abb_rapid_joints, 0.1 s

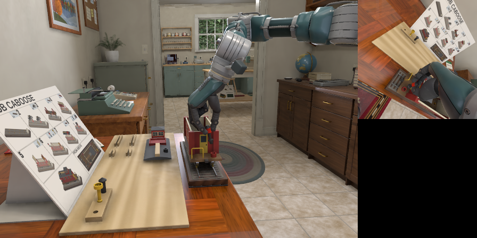R joints 99 63 -111 124 59 -79 77, 462 -230 159, -23 -9 -97, 95 -24 -20, 7, tips 15 35 124, 24 58 125, 6 56 126, -10 43 56, -22 42 51. Torso joints 675. Base. Camera 749 438 358, -28 -93 -23, -95 30 -3
MoveAbsJ [98.9,63.0,-110.5,123.7,59.0,-78.6,76.8], vmax, fine, tool0;
g_MoveTo 7.2;
Set_thumb [15.3,34.8,124.2];
Set_index [23.9,57.5,125.5];
Set_middle [5.7,56.3,125.6];
Set_ring [-10.2,43.3,55.9];
Set_little [-21.9,41.6,51.1];
Set_torso [674.7];
Set_base [0.0,0.0,0.0];

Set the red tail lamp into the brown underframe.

MoveAbsJ [97.1,64.4,-111.4,124.8,57.6,-77.7,76.9], vmax, fine, tool0;
g_MoveTo 0.0;
Set_thumb [16.3,49.0,119.3];
Set_index [22.2,49.7,122.6];
Set_middle [5.5,48.9,122.4];
Set_ring [-10.7,43.7,55.2];
Set_little [-21.5,41.6,51.1];
